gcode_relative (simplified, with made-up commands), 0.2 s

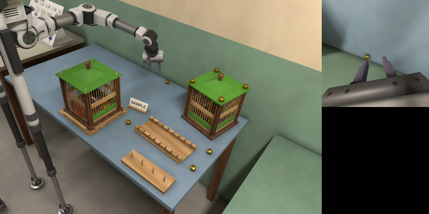R 786 -333 136, 29 0 -96, -57 81 -17, 40. Base. Camera -223 -1129 889, 63 46 -63, 63 -77 7

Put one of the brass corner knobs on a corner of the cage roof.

G91 G1 X28.4 Y-5.4 Z-15.7 A4.1 B-0.7 C-12.8 S40.0
